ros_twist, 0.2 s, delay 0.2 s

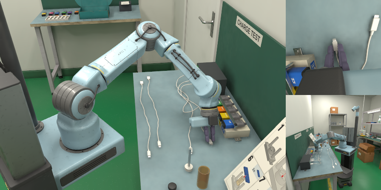R 443 -318 817, -24 -39 -89, -84 54 -1, 11. Base. Camera -250 -754 1525, 53 65 -54, 76 -65 -3

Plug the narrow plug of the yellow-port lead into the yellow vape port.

twist: {linear: {x: 0.016, y: 0.014, z: 0.068}, angular: {x: 0.00, y: 0.00, z: 0.64}}
gripper: {position: 0.000}
cmd_vel: {linear: {x: 0.000, y: 0.000}, angular: {z: 0.00}}
